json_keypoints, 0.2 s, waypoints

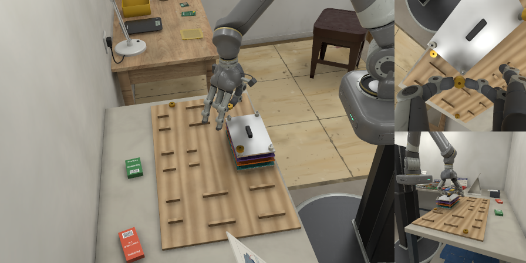R 525 -76 132, 1 0 -100, 64 77 1, 19, tips 0 -24 158, 30 95 176, 0 18 160, -30 95 176. Base. Camera 560 1025 966, 6 -76 -65, -100 -2 -7
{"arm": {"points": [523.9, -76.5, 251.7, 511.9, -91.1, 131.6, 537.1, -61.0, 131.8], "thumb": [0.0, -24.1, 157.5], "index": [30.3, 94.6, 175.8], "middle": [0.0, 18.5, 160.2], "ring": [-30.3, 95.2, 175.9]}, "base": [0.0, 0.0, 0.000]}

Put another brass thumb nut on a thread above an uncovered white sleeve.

{"arm": {"points": [526.3, -67.5, 252.9, 519.8, -77.9, 132.9, 532.7, -57.4, 132.9], "thumb": [0.0, -19.9, 156.0], "index": [30.3, 94.2, 176.0], "middle": [0.0, 11.1, 156.5], "ring": [-30.3, 96.0, 175.9]}, "base": [-0.1, 0.0, 0.000]}
